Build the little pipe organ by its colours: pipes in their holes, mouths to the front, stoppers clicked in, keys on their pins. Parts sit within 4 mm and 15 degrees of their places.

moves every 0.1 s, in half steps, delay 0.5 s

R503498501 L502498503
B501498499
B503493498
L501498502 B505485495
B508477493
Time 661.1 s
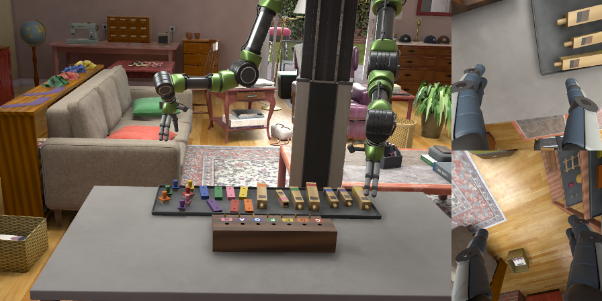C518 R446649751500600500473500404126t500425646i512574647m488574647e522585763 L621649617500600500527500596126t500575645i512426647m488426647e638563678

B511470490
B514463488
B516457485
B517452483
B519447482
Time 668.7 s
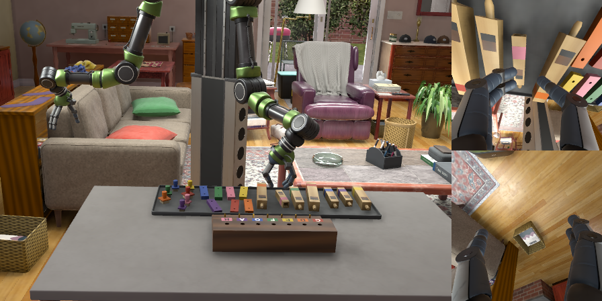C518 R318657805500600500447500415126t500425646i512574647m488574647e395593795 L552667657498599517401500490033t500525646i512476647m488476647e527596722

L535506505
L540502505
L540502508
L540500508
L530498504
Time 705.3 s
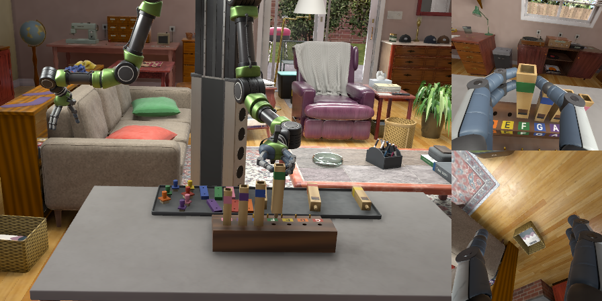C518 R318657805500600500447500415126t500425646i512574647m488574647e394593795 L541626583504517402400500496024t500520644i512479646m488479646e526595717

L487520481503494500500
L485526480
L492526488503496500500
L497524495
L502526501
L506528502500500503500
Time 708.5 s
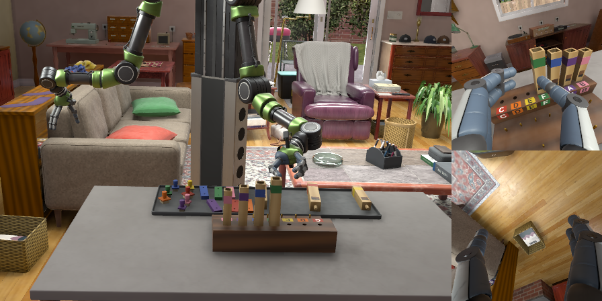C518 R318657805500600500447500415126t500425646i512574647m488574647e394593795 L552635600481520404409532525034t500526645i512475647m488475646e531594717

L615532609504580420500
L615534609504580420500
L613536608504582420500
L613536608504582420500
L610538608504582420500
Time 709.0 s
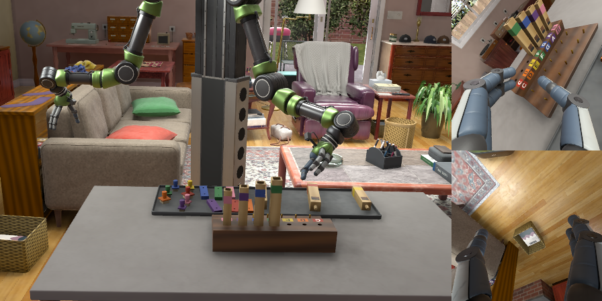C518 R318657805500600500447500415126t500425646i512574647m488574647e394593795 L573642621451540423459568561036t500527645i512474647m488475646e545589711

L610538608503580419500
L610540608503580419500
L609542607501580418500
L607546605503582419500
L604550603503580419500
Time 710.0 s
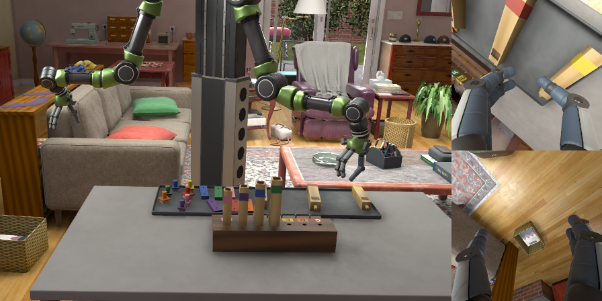C518 R318657805500600500447500415126t500425646i512574647m488574647e394593795 L615659662469592475586538534036t500527645i512474647m488475646e547590717

hold
hold
hold
hold
L499514502498498499500t500503500i500497500m500497500
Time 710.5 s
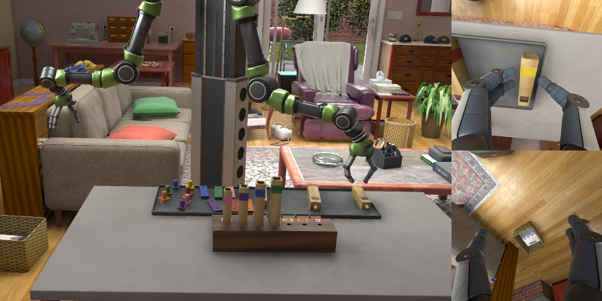C518 R318657805500600500447500415126t500425646i512574647m488574647e394593795 L629667676497598482600502499036t500527645i512474647m488475646e539594726

L496526505
L496538505t500502500i500498500
L497538503500498500500
L499534502
L500528500
hold
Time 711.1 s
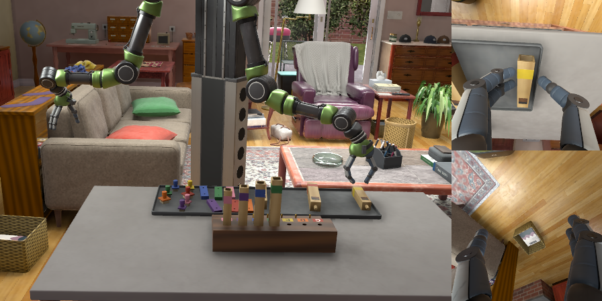C518 R318657805500600500447500415126t500425646i512574647m488574647e394593795 L630668676500598482600500497037t500528645i512473647m488474646e538594726

hold
hold
hold
L502502501t500496500i500504500m500504500
Lt500495500i500505500m500505500
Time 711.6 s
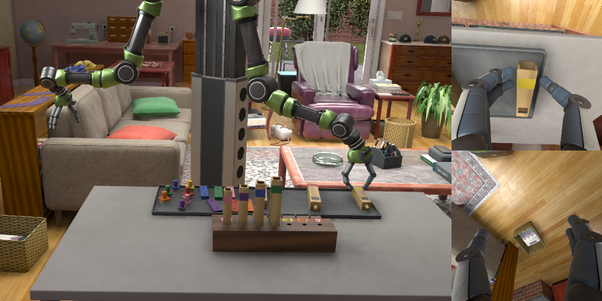C518 R318657805500600500447500415126t500425646i512574647m488574647e394593795 L629674677500598482600500498041t500530645i512472647m488472646e539594726

Li500505500
Lt500495500i500505500m500505500
L500500503t500498500i500502500m500502500
L500498503t500491497i500507498m500507498
L500488503t500484494i500512496m500512496
L498472499499498502500t500480492i500516495m500516495
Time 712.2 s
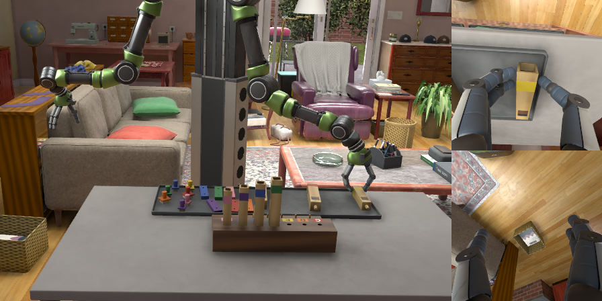C518 R318657805500600500447500415126t500425646i512574647m488574647e394593795 L629676676500598482600500498035t500527645i512474647m488474646e539594726

L489446488499490510500i500516495
L478424474499476523500m500516495
L457414451500458544500
L438414430500442560500
L424420413499430572500
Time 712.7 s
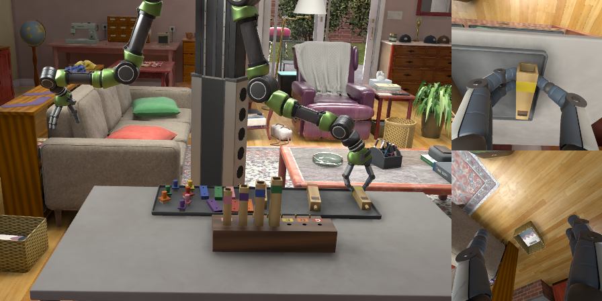C518 R318657805500600500447500415126t500425646i512574647m488574647e394593795 L629676677500598482600500498027t500522644i512478646m488478646e539594726

L416424404500424578500
L412428400500422581500
L409432397500422581500
L409434397500422581500
L406436398500422581500
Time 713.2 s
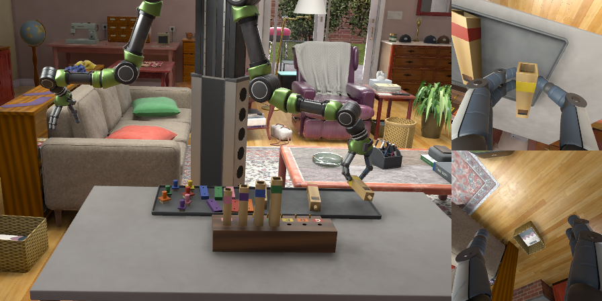C518 R318657805500600500447500415126t500425646i512574647m488574647e394593795 L622662669483596480596521520026t500522644i512478646m488478646e541593723

L406440398500422581500
L404442396499422582500
L404444396499422582500
L404446396499422582500
L403446395499422582500
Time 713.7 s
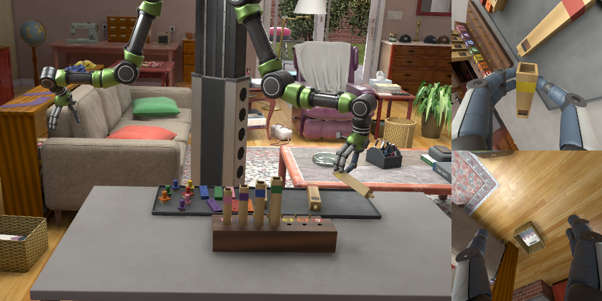C518 R318657805500600500447500415126t500425646i512574647m488574647e394593795 L604649649452579461553561559026t500522644i512478646m488478646e552587712

L401448394497422581500
L400452393497422581500
L401452391497422581500
L401456391499422582500
L402458387498422584500
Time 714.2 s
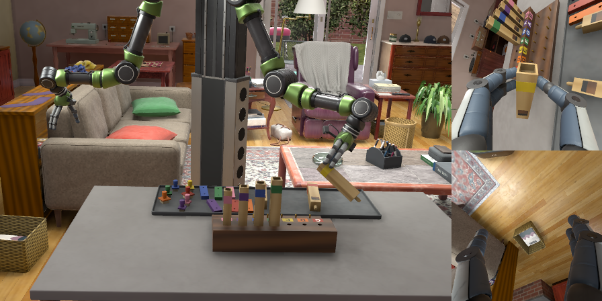C518 R318657805500600500447500415126t500425646i512574647m488574647e394593795 L588639630445553436490572569026t500522644i512478646m488478646e554585708

L404464384498422584500
L410472386497424581500
L429482401498436568500
L448492425498450553500
L472498453499468533500
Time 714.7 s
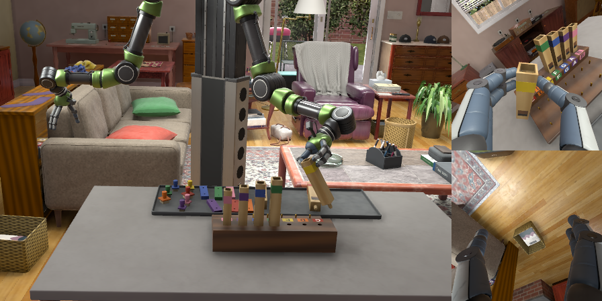C518 R318657805500600500447500415126t500425646i512574647m488574647e394593795 L569629608464528411427550546026t500522644i512478646m488478646e543590711

L485502477500482518500
hold
hold
hold
hold
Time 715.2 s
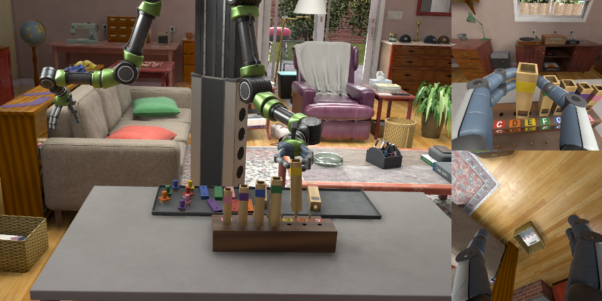C518 R318657805500600500447500415126t500425646i512574647m488574647e394593795 L554624587496517401400508505026t500522644i512478646m488478646e531593714

L496510489502496501500
L491520479503492500500
L491526479t500482494i500517494m500517494
L495524488
L500524497502498501500
L503524500500498503500
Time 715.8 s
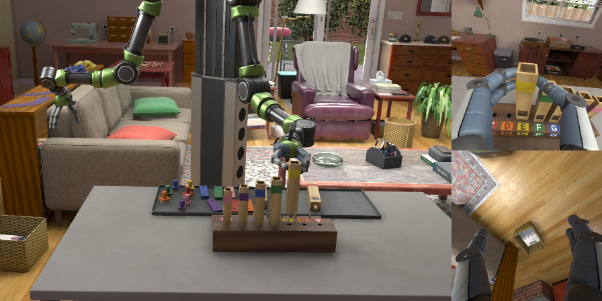C518 R318657805500600500447500415126t500425646i512574647m488574647e394593795 L552624584503517402400500497026t500522644i512478646m488478646e530594714

L506528502
L509530502501500506500
L507522501
hold
hold
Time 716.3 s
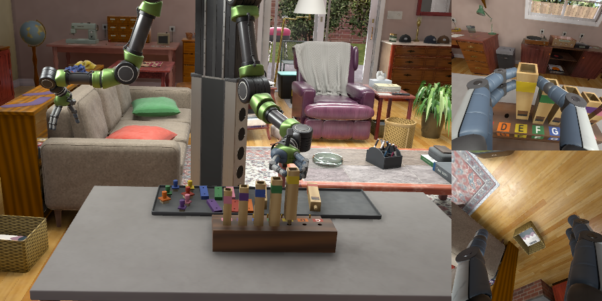C518 R318657805500600500447500415126t500425646i512574647m488574647e394593795 L551628581506518402400500494026t500522644i512478646m488478646e530593712

L500500503
hold
hold
hold
hold
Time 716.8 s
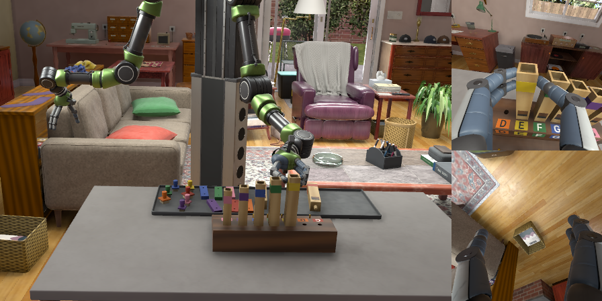C518 R318657805500600500447500415126t500425646i512574647m488574647e394593795 L552634581506519402400498493026t500522644i512478646m488478646e531592709

L502500501t500491497i500508497m500509497
L503500503t500499500i500501500m500501500
Lt500501500i500499500m500499500
L503498505t500502500i500497500m500497500
L504496511t500502500i500497500m500497500
L502490520500502497500
L501488540499510489500
L497488560499522476500
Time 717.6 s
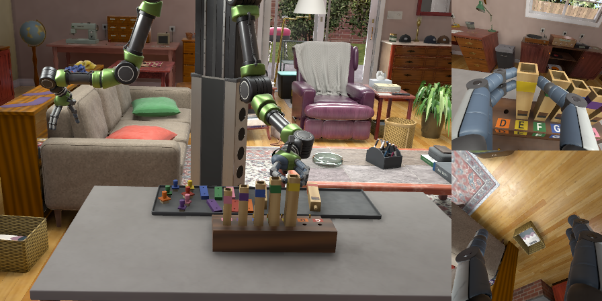C518 R318657805500600500447500415126t500425646i512574647m488574647e394593795 L552634581506519402400498494029t500523645i512478646m488478646e531592709

L497496581498538459500
L494506594496552442500t500501500i500499500m500499500
L493518601497564432500t500502500
L494526604498570428500i500499500m500499500
L494530604498574428500i500499500
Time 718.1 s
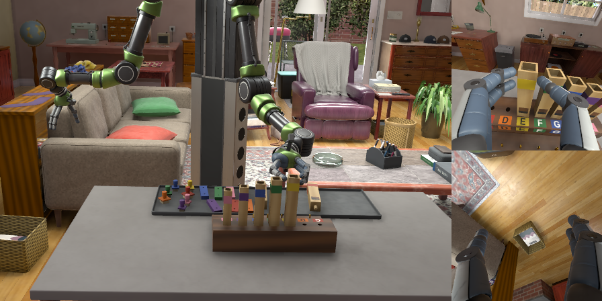C518 R318657805500600500447500415126t500425646i512574647m488574647e394593795 L552633585504519402400500496034t500525645i512475646m488475646e531593712

L492530603498576428500
L492530603499578429500
L491530602499578429500t500501501
L491532602499578429500
L489532600501580430500
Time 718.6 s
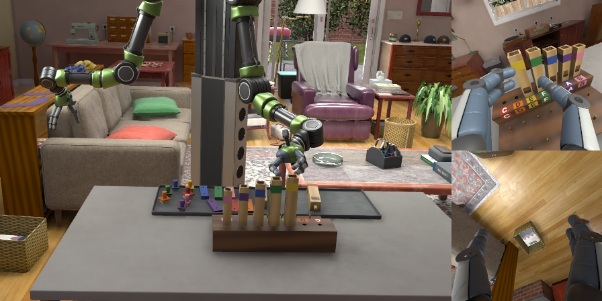C518 R318657805500600500447500415126t500425646i512574647m488574647e394593795 L550634600480519404409534526036t500527645i512474646m488474646e531594718

L488532599502580432500
L488532599502582432500
L486534598504582433500
L486534598505582431500
L486534598507582433500
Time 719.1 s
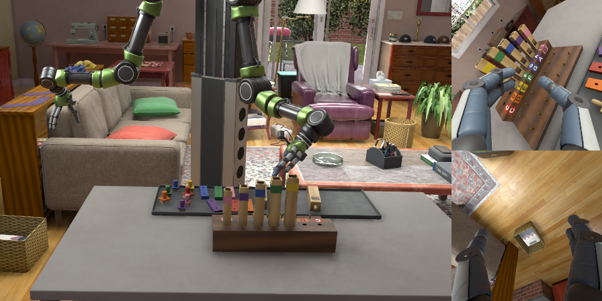C518 R318657805500600500447500415126t500425646i512574647m488574647e394593795 L547641622446538425462569562038t500528646i512473646m488473646e531595720

L484534597508580434500
L483536598508580434500
L482540600511580434500
L482542600512580432500
L482544600514580433500
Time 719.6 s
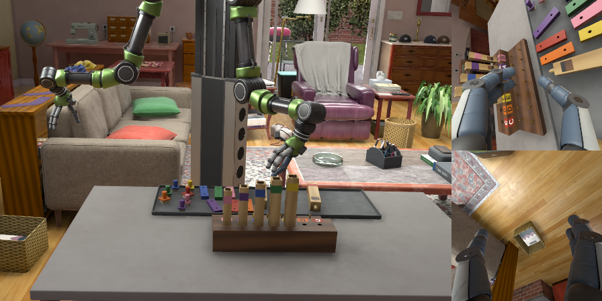C518 R318657805500600500447500415126t500425646i512574647m488574647e394593795 L544648641438566457530570565038t500528646i512473646m488473646e527596724

L482548597514578433500
L483552592514576436500
L487548575512562445500
L491540555510548456500
L496526533506530474500
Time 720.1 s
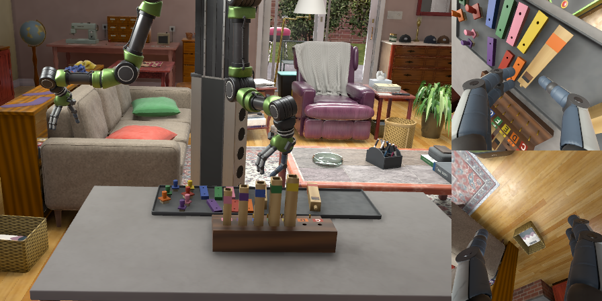C518 R318657805500600500447500415126t500425646i512574647m488574647e394593795 L541657660460591491584541537038t500528646i512473646m488473646e518597737

L499516517
hold
hold
hold
hold
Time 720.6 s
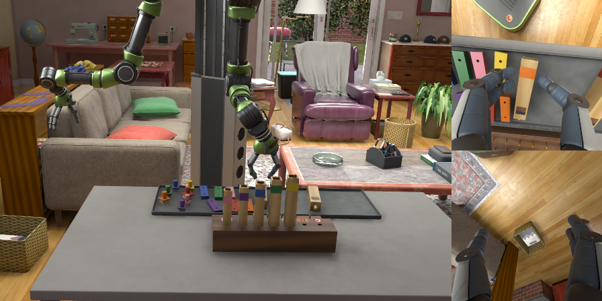C518 R318657805500600500447500415126t500425646i512574647m488574647e394593795 L538666676497600509600503499038t500528646i512473646m488473646e516596755

hold
hold
L502502501
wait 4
L504518501t500502500i500497500m500497500
L506536502498500499500
